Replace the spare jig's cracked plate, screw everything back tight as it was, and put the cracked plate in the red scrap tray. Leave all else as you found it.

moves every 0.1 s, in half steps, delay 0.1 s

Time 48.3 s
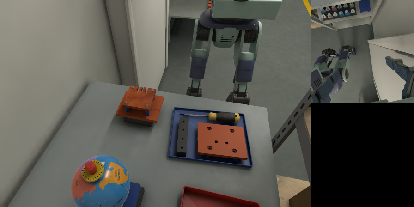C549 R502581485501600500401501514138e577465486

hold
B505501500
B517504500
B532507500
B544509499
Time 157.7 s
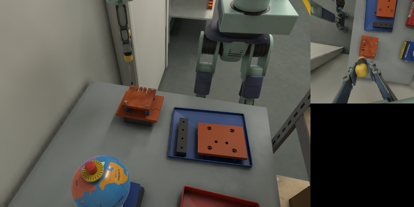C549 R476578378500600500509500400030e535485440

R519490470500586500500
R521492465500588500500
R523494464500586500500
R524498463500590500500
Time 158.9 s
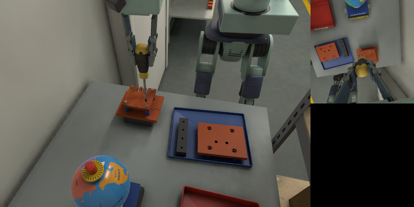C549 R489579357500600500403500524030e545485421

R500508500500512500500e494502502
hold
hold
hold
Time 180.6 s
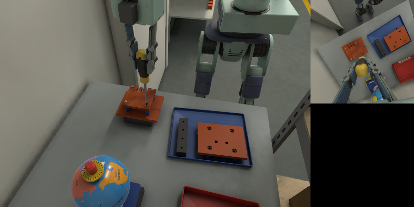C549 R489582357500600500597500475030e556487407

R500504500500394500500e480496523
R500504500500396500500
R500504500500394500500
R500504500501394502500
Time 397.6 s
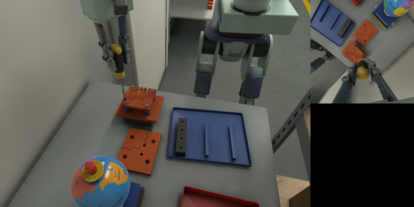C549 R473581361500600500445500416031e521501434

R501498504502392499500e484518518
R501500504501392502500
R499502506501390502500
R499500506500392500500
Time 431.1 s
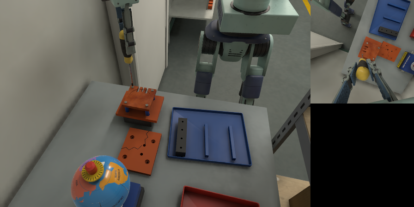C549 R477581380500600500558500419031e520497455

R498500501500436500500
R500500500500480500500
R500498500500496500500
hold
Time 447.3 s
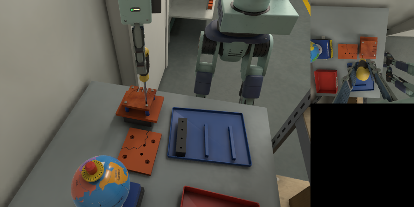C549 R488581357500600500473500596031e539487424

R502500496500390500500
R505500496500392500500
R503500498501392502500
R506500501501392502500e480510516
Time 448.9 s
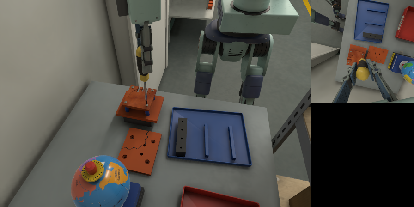C549 R490581358500600500547500412031e521498439

R497500502500400500500
R498500501501436502500
hold
R502498499500496500500
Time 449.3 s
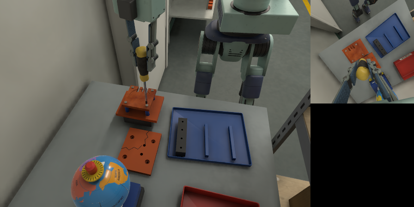C549 R489581359500600500588500453031e519502441

hold
hold
R502502499
R502504499
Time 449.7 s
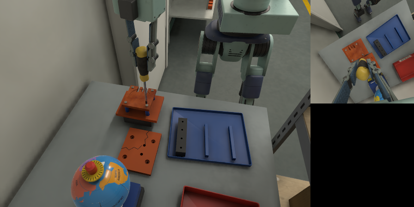C549 R489581359500600500588500453031e519502441

R502508499
R502510499500506500500
R502508499500544500500
R503504498499584498500e514486492
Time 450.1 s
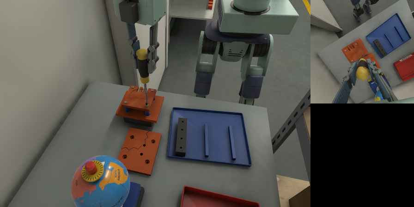C549 R490582358500600500581500441031e519501440

R502504496499600498500
R503504495500604500500
R502504493500602500500
R501504494500606500500e519484485
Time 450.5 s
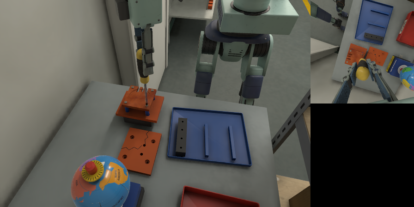C549 R490583357500600500517500401031e524496437

R499504496499606498500
R499504496499604498500
R499504496500604500500
R498504494500602500500
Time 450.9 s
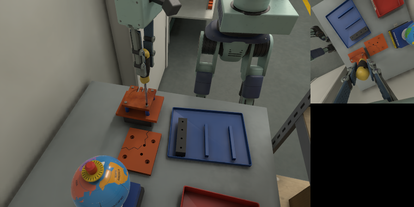C549 R490583357500600500441500419031e528493433

R496504495500606500500e515492483
R496504495500604500500
R496504498497602500500
R494504499497604500500
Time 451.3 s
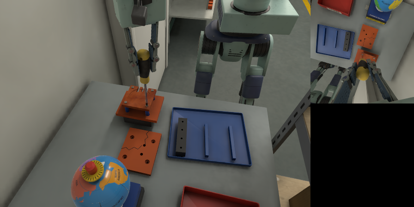C549 R489583356500600500401500486031e532491429

R496504501500604500500
R496504501500606500500
R497504502500606500500e514494486
R497504502499602498500
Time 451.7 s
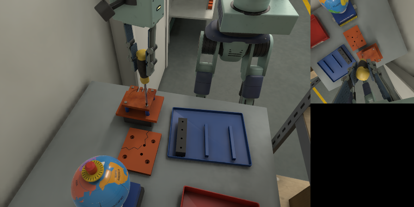C549 R488583356500600500420500561031e536489426

R497504502499604498500
R498504501500604500500
R500504503500606500500
R500504503499604498500
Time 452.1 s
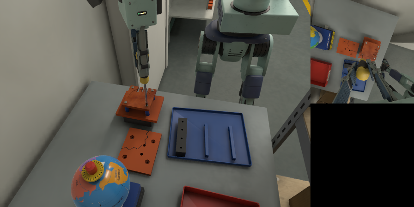C549 R488583357500600500487500599031e540487422

R501504504499604498500e514494492
R502504503500602500500
R502504503500604500500
R504504502497602500500
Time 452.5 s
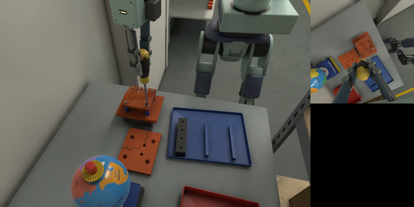C549 R488583358500600500562500578031e544486420

R504504502497604500500
R504504502500606500500e517496489
R504504499500604500500
R506504501499606498500
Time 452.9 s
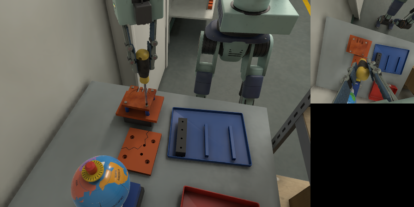C549 R489583359500600500600500510031e548485417

R504504499497602500500
R506502498500594500500
R503496498500552500500
R500488500500498500500
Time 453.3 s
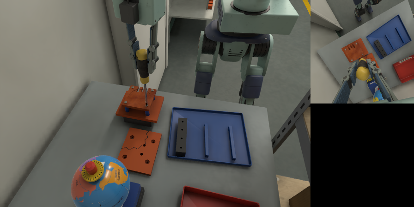C549 R489583358500600500587500450031e552485414

R498488501500446500500
R496494501500410500500e481500518
R494500499500392500500
R493500501501392502500
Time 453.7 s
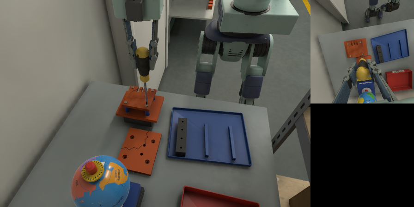C549 R489581358500600500600500506031e549484417

R496500498501390502500
R498498497501390502500e477506516
R496498498500392500500
R496498495500390500500
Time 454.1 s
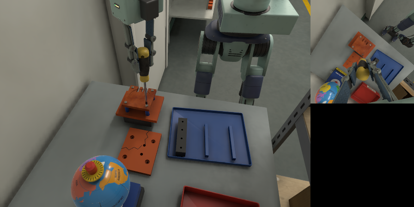C549 R488581358500600500562500579031e544485421

R498500494500392500500
R501502494503390500500
R500500497503390500500
R502498496500392500500e478508517
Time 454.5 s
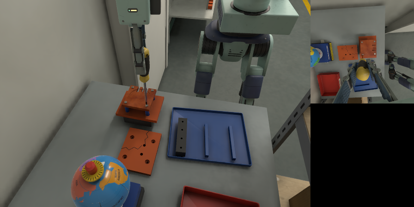C549 R488581357500600500482500598031e541487423

R502500496500392500500
R502500496500390500500
R505500496501390502500
R506500498501390502500e481508518
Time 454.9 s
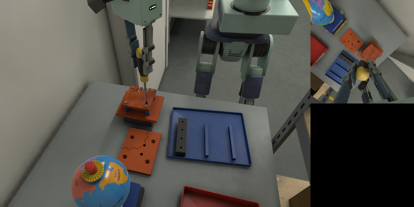C549 R488581356500600500415500553031e537489426

R506500498500392500500
R503500500502392499500
R504500502501392502500
R507500502501390502500
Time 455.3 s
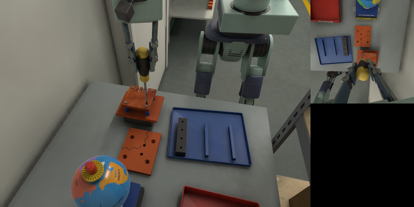C549 R489581356500600500404500474031e533490430

R505500503500388500500e476512521
R504500505502392499500
R502500506502390499500
R502500503501390502500
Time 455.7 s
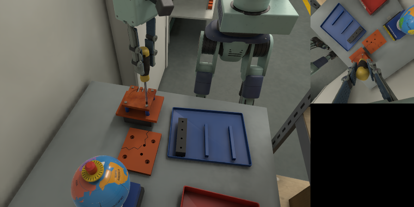C549 R490581357500600500456500410031e528493434

R501500504501390502500e476518521
R499500506500392500500
R497500505500392500500
R498500504500390500500
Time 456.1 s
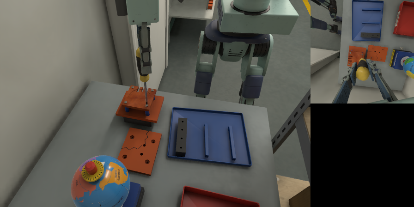C549 R490581358500600500537500407031e523497438

R500500503501390502500
R497500505501396502500e477526513
R497500502500436500500
R498500501500480500500
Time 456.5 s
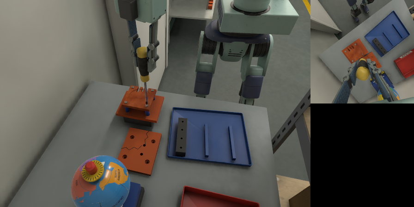C549 R489581359500600500588500452031e519502441

R502498499
hold
hold
R500504500
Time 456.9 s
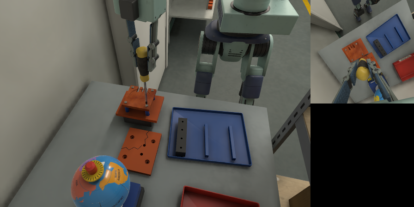C549 R490581358500600500588500453031e519501441

R500506500
R500510500
R502510499500506500500
R502506499500544500500
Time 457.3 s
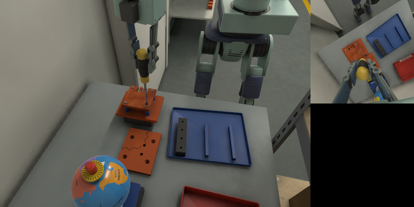C549 R490583358500600500587500451031e519502440

R503504498499584498500
R503504498499600498500
R503504495499602498500e517482486
R503504495499606498500
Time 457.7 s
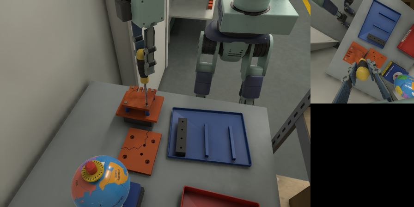C549 R490583358500600500536500407031e523497438

R501504494499604498500
R501504494499604498500
R501504494499604498500e516488482
R499504496499602498500
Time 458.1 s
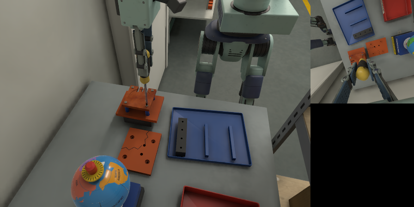C549 R490583357500600500457500410031e527493434

R499504496499602498500
R496504495499602498500
R498504497500604500500
R496504498500606500500e515494483
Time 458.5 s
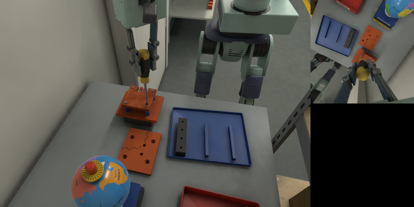C549 R490583356500600500406500467031e532491430

R496504498499602498500
R496504501499604498500
R497504500499606498500
R498504501500606500500
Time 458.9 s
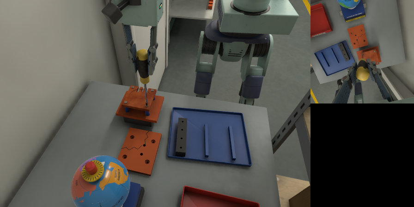C549 R488583356500600500410500544031e536489427

R498504501500602500500
R497504502499604498500e513496487
R498504504499604498500
R498504504499604498500
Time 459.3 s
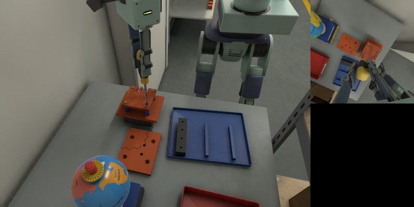C549 R488583357500600500468500595031e539488423

R501504504500604500500
R502504503500604500500
R502504503500604500500e514494489
R502504503499602498500
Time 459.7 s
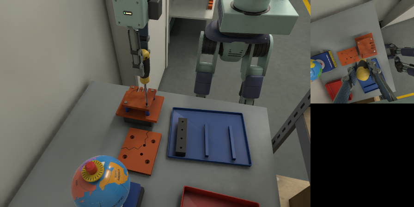C549 R488583358500600500546500589031e543486420

R502504503499604498500
R504504502499602498500
R506504501500602500500
R506504501500604500500
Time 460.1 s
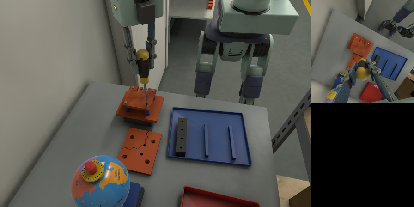C549 R488583359500600500595500530031e548485417

R506504501500604500500e516498488
R504504499499604498500
R504502499499596498500
R503496498500552500500
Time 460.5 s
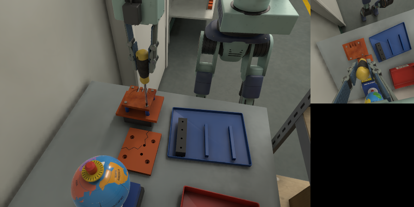C549 R489583359500600500590500456031e551485414

R502488499500500500500
R498488501500446500500
R495494504500408500500
R496500501500394500500
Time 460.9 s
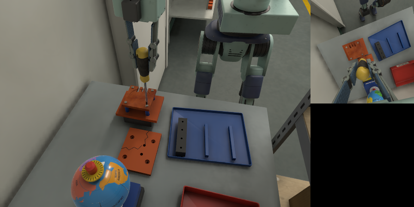C549 R489581359500600500599500486031e550484416

R494500499500392500500e476504519
R496500498501388502500
R496498498501390502500
R496498495501390502500
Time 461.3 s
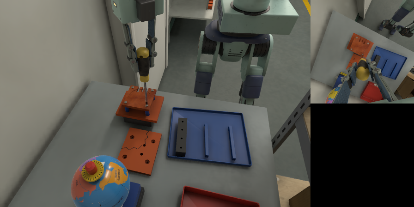C549 R488581358500600500577500564031e546485419

R496500495500390500500e477508516
R499500496502392499500
R500500497500390500500
R501500494501388502500
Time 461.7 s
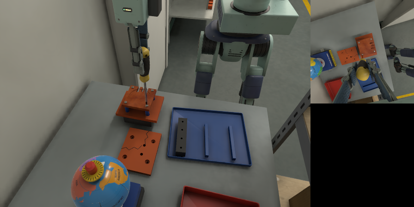C549 R488581357500600500504500600031e542486422

R502500496501390502500e478508515
R502500496500392500500
R503500498500390500500
R503500498501392502500
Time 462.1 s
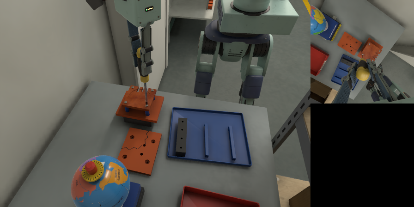C549 R488581356500600500428500569031e538488426

R505500496503392500500
R504498499503390500500e478510517
R504500502500392500500
R506500501500388500500
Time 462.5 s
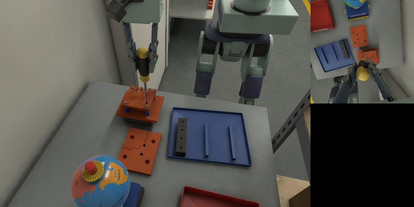C549 R489581356500600500400500494031e534490429

R506500501500388500500
R504500502503390500500
R504500505503390500500e478514520
R502498503500392500500
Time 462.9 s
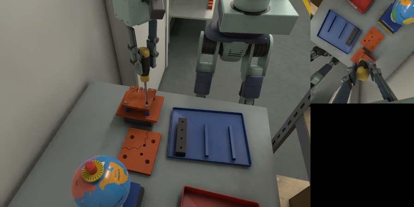C549 R490581356500600501438500421031e529492432

R501500504500390500500
R501500504500392500500
R501500504500392500500e475520520
R499500506501390502500
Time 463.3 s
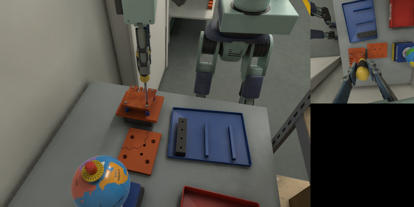C549 R490581357500600500518500402031e524496437

R498500507501392502500
R497500502500390500500
R497500502502400499500e476528511
R498500501502436499500
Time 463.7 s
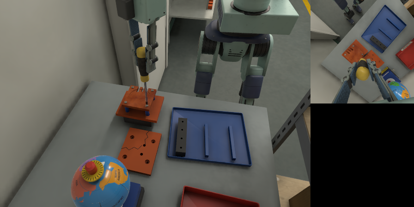C549 R490581358500600500584500445031e520501440

R498500501500480500500
R500500500
hold
hold
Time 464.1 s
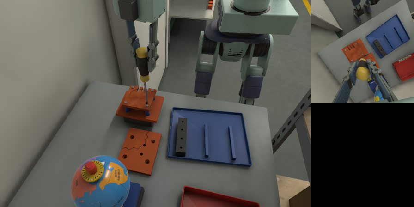C549 R490581358500600500588500453031e519501440

R499502498
R497504500
R497510500
R500512500500506500500
R502508499500542500500
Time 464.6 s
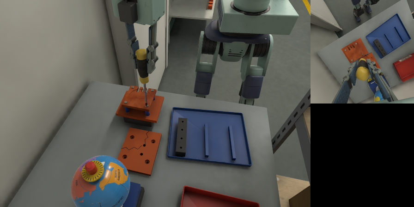C549 R489583358500600500587500451031e519502440

R503504498500582500500
R503504498500602500500
R503504495500604500500e518482488
R502504496500606500500
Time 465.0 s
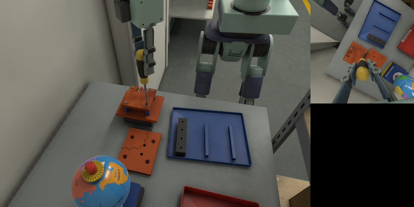C549 R490583358500600500535500406031e523498437

R501504494500604500500
R501504494500606500500
R501504494498604501500
R499504496497604500500e517488486
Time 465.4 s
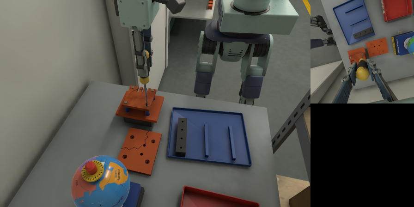C549 R490583357500600500458500409031e528493433

R496504495497604500500
R496504495499606498500
R496504495500606500500
R496504495498606501500
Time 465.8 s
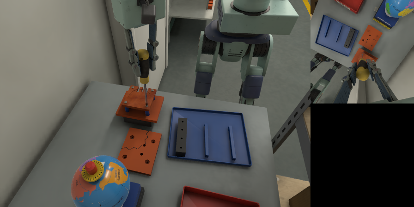C549 R489583356501600500406501466031e532491429

R496504498498606501500e516490488
R494504499498604501500
R494504499498604501500
R494504499498604501500
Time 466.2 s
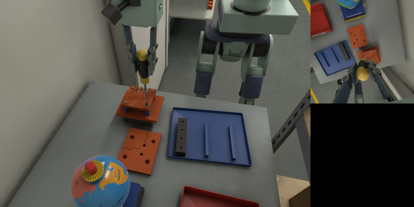C549 R488583356500600500410500544031e535490426

R496504501498604501500
R496504501498604501500
R497504502498606501500e514492489
R497504502498606501500
